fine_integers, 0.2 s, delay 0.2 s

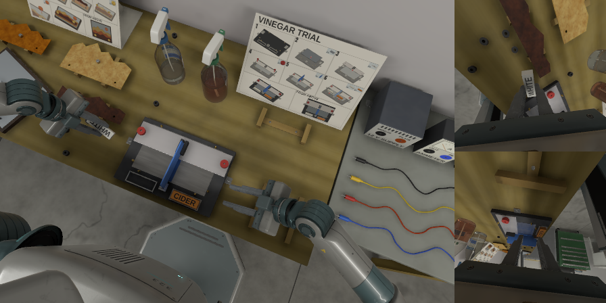R 345 -91 120, -1 77 -64, -100 -1 0, 38. L 389 376 84, 16 -26 -95, 92 -32 24, 25. Base. Camera 236 -123 974, 25 11 -96, 38 -92 0
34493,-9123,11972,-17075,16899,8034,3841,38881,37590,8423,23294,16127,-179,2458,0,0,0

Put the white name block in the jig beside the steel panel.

34379,-9149,12006,-17076,16893,8029,3841,40585,32954,9272,29438,7790,1679,0,1,11,-3
